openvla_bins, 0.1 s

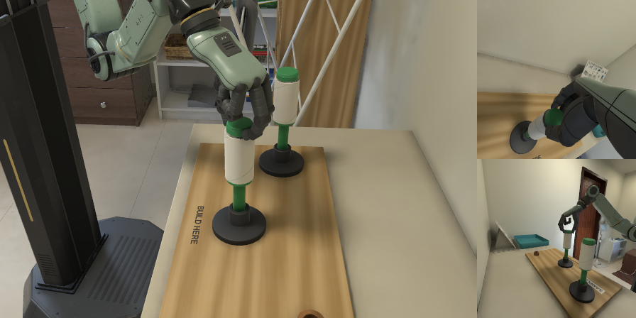R 3 -62 778, -1 82 57, 73 39 -55, 36, tips 20 28 148, 31 82 149, 7 83 148, -13 51 68. Camera 1448, 0 -82 -57

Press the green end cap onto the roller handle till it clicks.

128 128 128 128 128 128 46 128 128 128 128 128 128 128 128 128 128 128 128
